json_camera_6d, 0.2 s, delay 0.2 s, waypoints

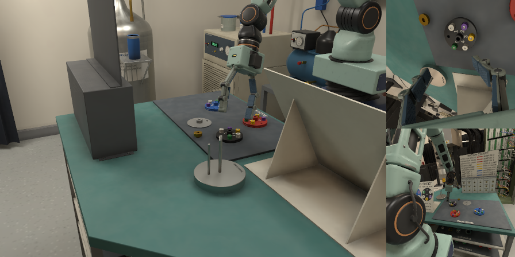R 128 -53 1004, -18 98 -5, 79 18 59, 96. Base. Camera 470, 0 -91 -41
{"arm": {"position": [0.128, -0.053, 1.004], "rotation": [-0.590, -0.073, 0.804, 0.786, 0.176, 0.593], "gripper": 0.096}, "base": [0.000, 0.000, 0.000]}

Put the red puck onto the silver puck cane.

{"arm": {"position": [0.169, -0.079, 1.076], "rotation": [-0.876, -0.167, 0.453, 0.474, -0.116, 0.873], "gripper": 0.104}, "base": [0.000, 0.001, 0.000]}
